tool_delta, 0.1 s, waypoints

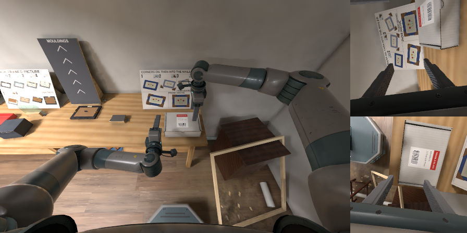R 107 514 485, 0 100 1, -1 -1 100, 80. L -90 531 420, -1 26 97, 1 97 -26, 80. Base. Head 0 48. Camera 711, 0 75 67, 100 0 0

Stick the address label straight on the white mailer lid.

R488498486501500501500 L499500500500501500501 B500500499
